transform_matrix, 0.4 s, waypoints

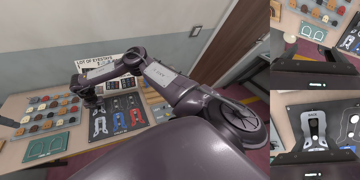R 498 37 32, 0 0 -100, -28 -96 0, 67. L 446 362 273, 0 0 -100, 0 -100 0, 110. Base. Head -31 53. Camera 120 -36 633, 51 -32 -80, -52 -85 0
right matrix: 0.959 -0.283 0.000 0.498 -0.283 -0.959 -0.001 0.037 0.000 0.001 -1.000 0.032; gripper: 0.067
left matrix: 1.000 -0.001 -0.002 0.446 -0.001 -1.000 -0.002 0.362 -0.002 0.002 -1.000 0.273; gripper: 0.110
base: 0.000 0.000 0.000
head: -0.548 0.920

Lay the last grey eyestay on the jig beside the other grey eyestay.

right matrix: 0.959 -0.284 0.001 0.497 -0.284 -0.959 0.000 0.037 0.001 0.000 -1.000 0.020; gripper: 0.055
left matrix: 1.000 0.000 -0.001 0.446 0.000 -1.000 -0.001 0.363 -0.001 0.001 -1.000 0.273
base: 0.000 0.001 0.000
